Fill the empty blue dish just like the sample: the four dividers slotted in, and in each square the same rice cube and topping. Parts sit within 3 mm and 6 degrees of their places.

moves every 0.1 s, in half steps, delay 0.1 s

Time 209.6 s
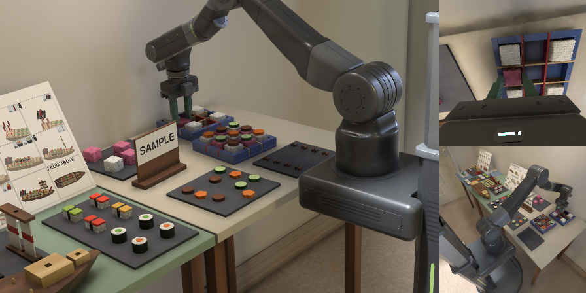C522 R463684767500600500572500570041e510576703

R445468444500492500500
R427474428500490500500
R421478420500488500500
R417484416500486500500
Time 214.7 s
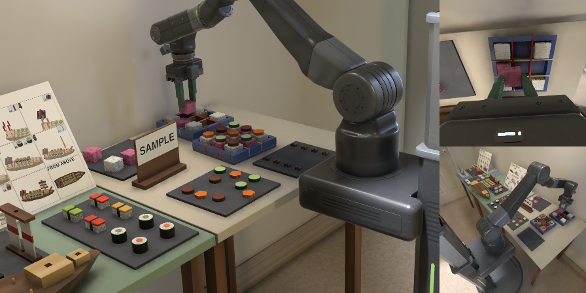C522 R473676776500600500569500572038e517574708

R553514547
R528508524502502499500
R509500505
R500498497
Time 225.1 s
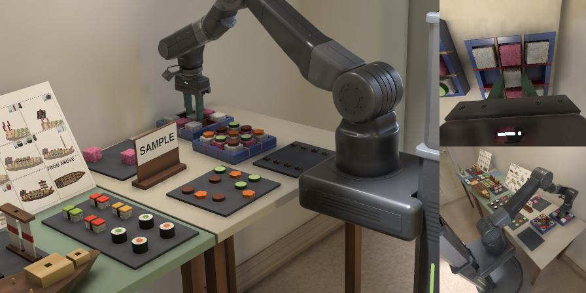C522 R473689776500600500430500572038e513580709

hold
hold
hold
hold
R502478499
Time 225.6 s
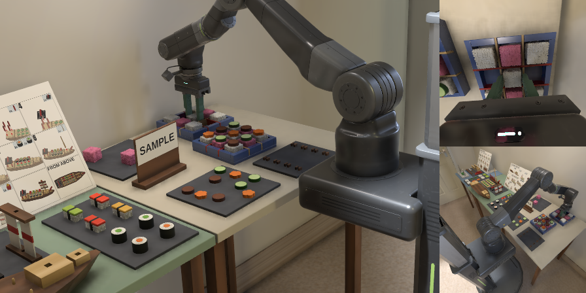C522 R473689776500600500430500572041e513580709

R496458493500500500506
R476458462501498502500
R455468428
R439476405500496500500
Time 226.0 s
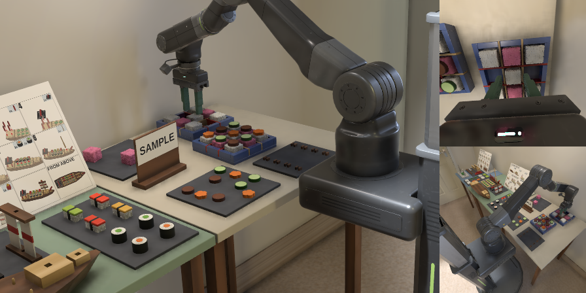C522 R469682771499600500430500571047e512573703

R433480395500494500500
R429484390
R429488390500496500500
R430492391500494500500
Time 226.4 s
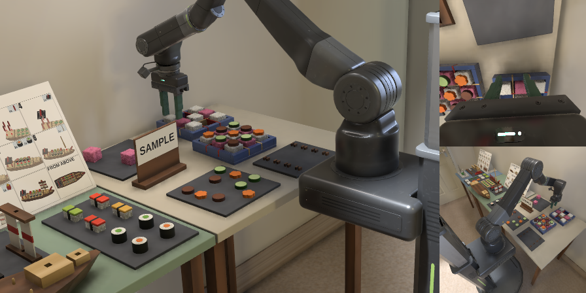C522 R454678748500600500427499569047e506567689

R432496390499494498500
R430500391498496501500
R433506395498496501500
R444512411500496500500
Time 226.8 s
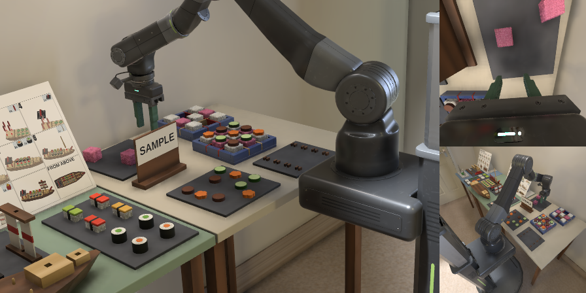C522 R438678724500600500425500566047e498567675

R458512434500496500500
R478508464
hold
hold
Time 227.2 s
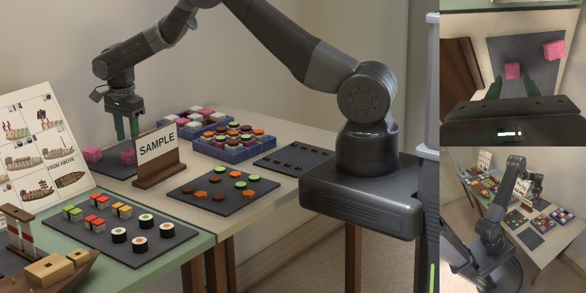C522 R430680712500600500423500564047e495569670

hold
hold
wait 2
R504498502
hold
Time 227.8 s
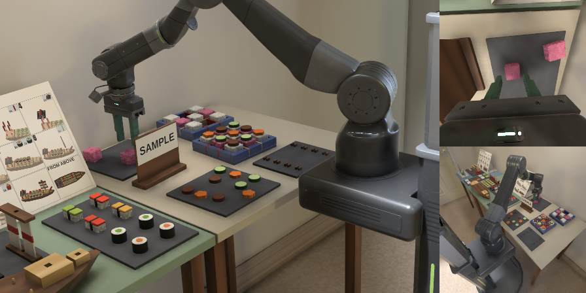C522 R430680712500600500423500564047e495569670

hold
hold
R503522500
R503544500
R502542499
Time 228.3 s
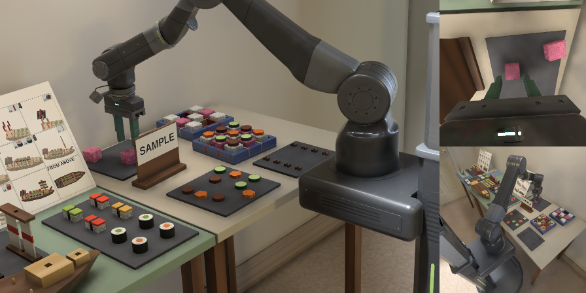C522 R430684712500600500423500564047e493572671

R502526499
R504512499
hold
hold
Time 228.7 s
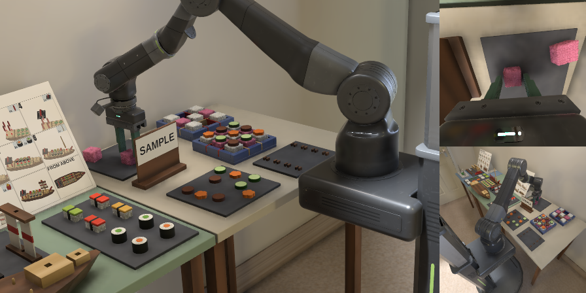C522 R431689712500600500423500564047e492574671

R500498500500500500488
hold
hold
hold
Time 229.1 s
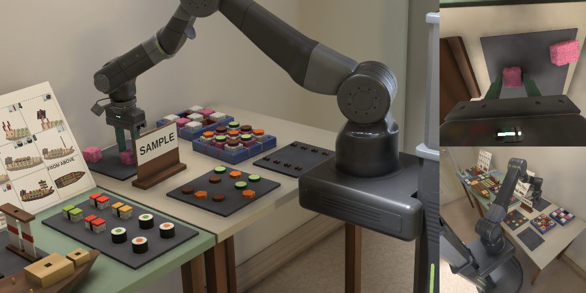C522 R430689712500600500423500564038e492574671

hold
R503498500
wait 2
R503458500
R507420505
R532420528498502501500
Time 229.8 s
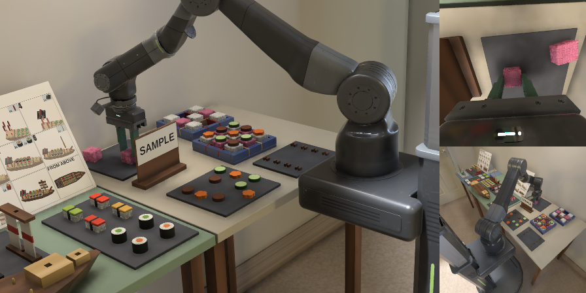C522 R430683712500600500423500564038e495569671

R557444556498504501500
R575460581500504500500
R586470590500504500500
R589482595500506500500
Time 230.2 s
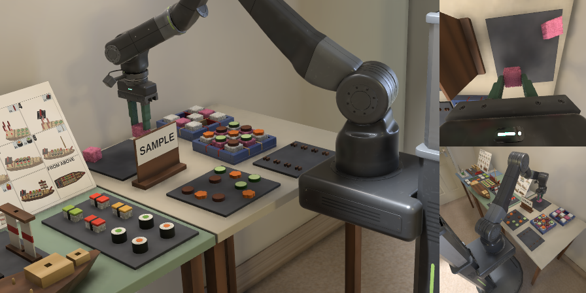C522 R443672726500600500425500566038e505561679

R591490596
R592500595502504499500
R591506593502506499500
R588516593500506500500
